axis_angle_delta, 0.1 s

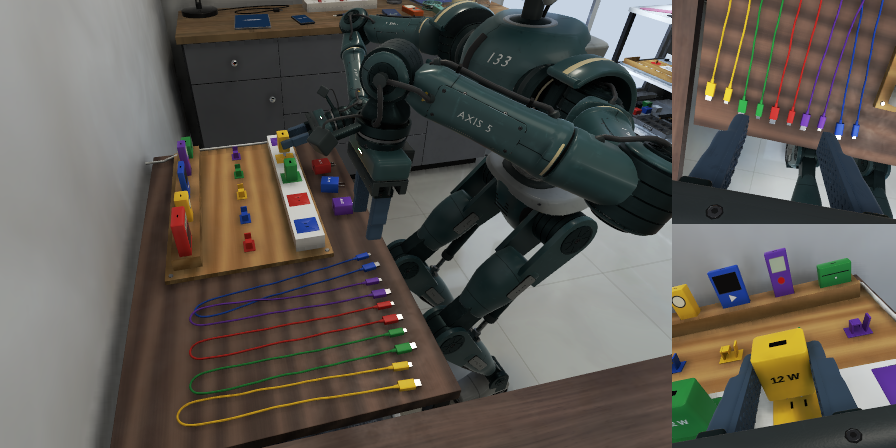R 502 -221 88, 97 -1 -25, -1 -100 1, 37. L 463 323 233, 10 0 -100, 0 -100 0, 56. Base. Camera 633 794 614, -20 -76 -62, -97 25 0

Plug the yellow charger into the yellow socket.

right position: 0.0 -0.1 -0.3; rotation: 0.81 0.59 -0.05 0.3; gripper: 2.7
left position: 0.0 0.0 0.0
base: 0.0 0.0 0.0
